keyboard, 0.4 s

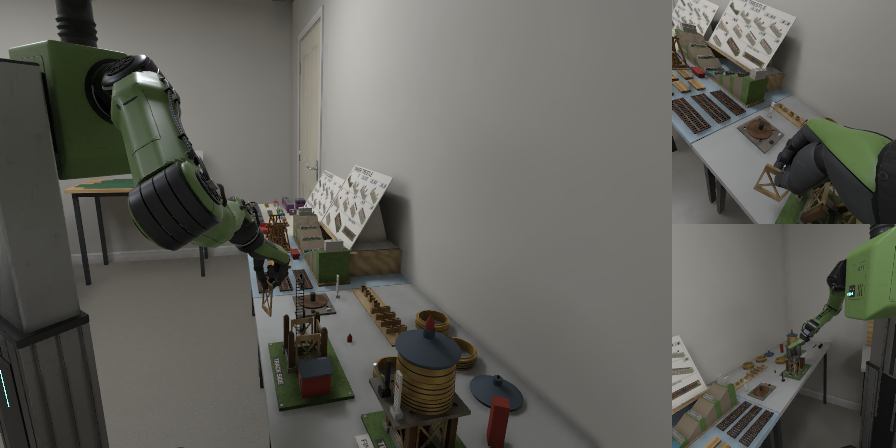R -156 377 834, -13 98 16, 84 2 54, 0, tips 15 39 124, 23 54 125, 6 54 125, -10 38 59. Base. Camera 524, 1 26 97, 100 -3 0

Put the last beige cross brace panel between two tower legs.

B 0 0 -11.7
